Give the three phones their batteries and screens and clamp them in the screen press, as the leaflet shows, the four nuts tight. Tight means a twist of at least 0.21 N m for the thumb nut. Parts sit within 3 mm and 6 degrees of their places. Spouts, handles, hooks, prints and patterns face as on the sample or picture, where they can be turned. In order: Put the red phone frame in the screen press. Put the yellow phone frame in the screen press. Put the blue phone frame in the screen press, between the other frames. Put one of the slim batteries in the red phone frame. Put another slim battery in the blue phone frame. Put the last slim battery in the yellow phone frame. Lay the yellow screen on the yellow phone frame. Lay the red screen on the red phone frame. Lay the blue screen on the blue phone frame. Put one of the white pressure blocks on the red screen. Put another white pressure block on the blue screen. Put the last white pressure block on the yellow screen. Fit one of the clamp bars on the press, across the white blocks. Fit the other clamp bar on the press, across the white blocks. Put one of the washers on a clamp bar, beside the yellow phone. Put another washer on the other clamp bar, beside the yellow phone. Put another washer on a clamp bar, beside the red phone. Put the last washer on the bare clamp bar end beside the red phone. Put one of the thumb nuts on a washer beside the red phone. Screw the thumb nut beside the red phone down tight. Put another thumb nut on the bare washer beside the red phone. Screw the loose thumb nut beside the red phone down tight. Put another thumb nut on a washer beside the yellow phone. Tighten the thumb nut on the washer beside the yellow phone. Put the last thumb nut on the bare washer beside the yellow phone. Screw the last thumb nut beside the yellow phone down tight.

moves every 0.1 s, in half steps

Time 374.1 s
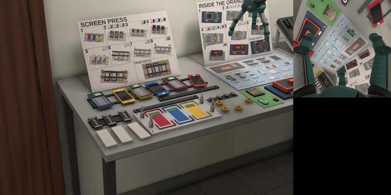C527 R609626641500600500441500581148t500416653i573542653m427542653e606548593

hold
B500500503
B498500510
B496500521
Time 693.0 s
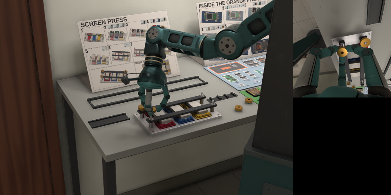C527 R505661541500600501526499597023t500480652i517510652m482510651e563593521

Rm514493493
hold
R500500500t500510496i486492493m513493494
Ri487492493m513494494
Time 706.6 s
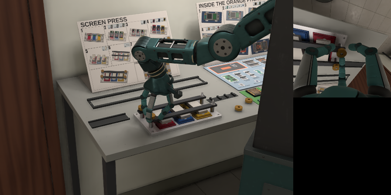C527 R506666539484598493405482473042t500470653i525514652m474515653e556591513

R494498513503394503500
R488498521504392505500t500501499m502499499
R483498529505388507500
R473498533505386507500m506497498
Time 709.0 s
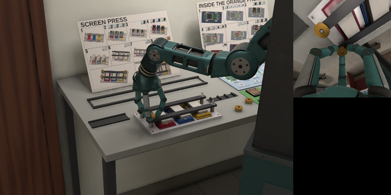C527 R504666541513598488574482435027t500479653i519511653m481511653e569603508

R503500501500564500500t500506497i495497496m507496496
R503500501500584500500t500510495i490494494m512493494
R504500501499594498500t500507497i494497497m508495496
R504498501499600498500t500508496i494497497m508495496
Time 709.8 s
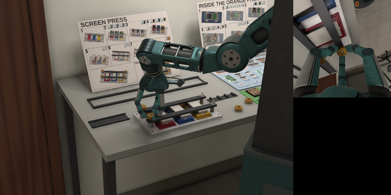C527 R504667541490598485449482416024t500480652i517510651m482510652e562598509

R504498499499610498500
R503496497500608500500
R503496497500606500500
R502496495498604501500
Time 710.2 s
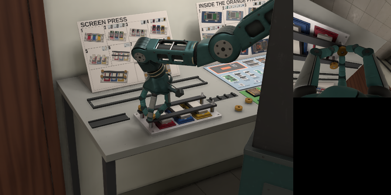C527 R505667542483598495407482467023t500481652i518510651m483510652e557592512

R501496496498602501500
R501496496498602501500t500513494i487492493m516491491
R501496496500602500500t500514493i485491492m518490490
R499496496500600500500t500513494i487492493m516491491
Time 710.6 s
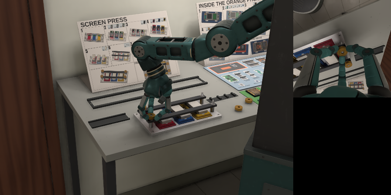C527 R505667541485598509414482547024t500481652i518510651m483510652e555589515

R499496496500600500500t500514493i485491492m518490490
R497496497501602502500t500515493i484490491m519489489
R497496497501604502500t500513494i487492493m516491491
R497496499499604503500t500514493i485491492m518490490
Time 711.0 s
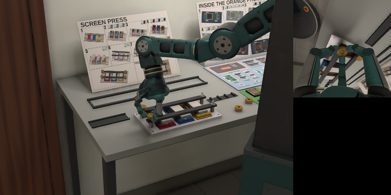C527 R505667541493598517459482590024t500481652i518510651m483510652e558591516

R496496499499606503500t500513494i487492493m516491491
R496496499501608502500t500514493i485491492m518490490
R496496501500608500500t500515493i484491492m519489489
R497496503500610500500
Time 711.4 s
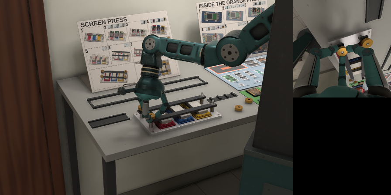C527 R505667541507598516534482592024t500480652i518510651m483510652e563596515

R497496503503610501500t500513494i487492493m516491491
R499496503503606501500t500514493i485491492m518490490
R499496503501604502500t500515493
R499496504500602500500
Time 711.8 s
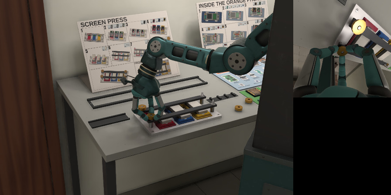C527 R504667541517598505593482533024t500480652i518510651m483510652e568601512

R499496504502596499500t500510496i491494496m513493494
R501496504502590499500
R501496504502574499500t500511495i489493495m515492492
R501496502500556500500t500513494i488493494m516491491
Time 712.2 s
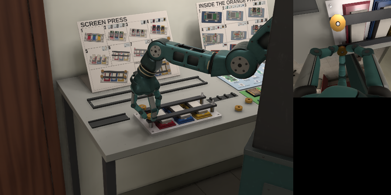C527 R504667541518598495595482475024t500480652i518510652m482510652e569603509

R501496502500530500500t500511495i490494495m514493493
Ri489493494m514492492
Rt500510496i491495496m512494494
Rt500511495i490494495m514493493
Rt500509496i492495496m511494494
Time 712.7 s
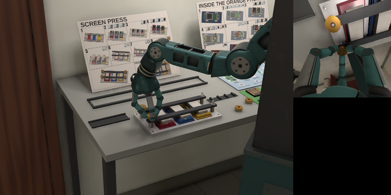C527 R504667541517598494593482467024t500480652i518510652m482510652e569603509

R503498501500498500500t500503499i497498499m504498499
R503498501500492500500t500499500i501500500m499500500
R503498501500476500500t500499500i501501500m499501500
R502498499500458500500t500498500i502501500m499501500
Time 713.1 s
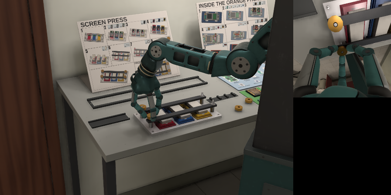C527 R504666541517598496596483478028t500479652i519511652m480512653e570603509

R501500497499436498500t500498499m499501499
R503502497499416498500t500494500i505503500m496503499
R503502497499404498500t500494500
R503502497500400500500
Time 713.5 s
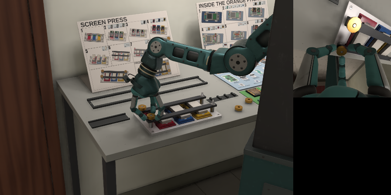C527 R504666541517598507591481537038t500473652i523514652m477513652e569602511

R501500497500398500500
R501498497500394500500
R502498499498390501500
R502500499498390501500
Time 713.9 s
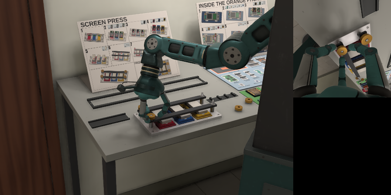C527 R505666541507598517539482590040t500472652i524514652m476514652e565598514

R502500499499392498500
R502500499500392500500
R500498500500392500500
R502500499500394500500
